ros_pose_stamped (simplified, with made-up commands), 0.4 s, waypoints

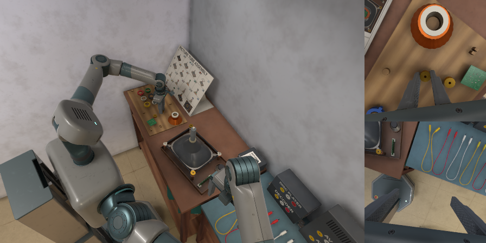R 348 -399 379, 0 0 -100, 0 -100 0, 128. L 618 382 30, 0 0 -100, -86 -52 0, 25. Base. Camera 54 -508 1144, 42 50 -76, 78 -63 2
right_pose: {position: {x: 0.3478, y: -0.3993, z: 0.3792}, orientation: {x: 1.000, y: -0.001, z: -0.001, w: 0.000}}
right_gripper: {position: 0.1280}
left_pose: {position: {x: 0.6181, y: 0.3825, z: 0.0299}, orientation: {x: -0.871, y: 0.492, z: 0.002, w: 0.001}}
left_gripper: {position: 0.0248}
base: {forward: 0.0000, left: 0.0000, turn_left: 0.000}

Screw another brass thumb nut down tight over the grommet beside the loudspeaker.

right_pose: {position: {x: 0.3477, y: -0.3990, z: 0.3793}, orientation: {x: 1.000, y: -0.001, z: -0.001, w: 0.000}}
left_pose: {position: {x: 0.6191, y: 0.3722, z: 0.0672}, orientation: {x: -0.877, y: 0.480, z: 0.003, w: 0.001}}
left_gripper: {position: 0.0148}
base: {forward: 0.0001, left: -0.0002, turn_left: 0.000}
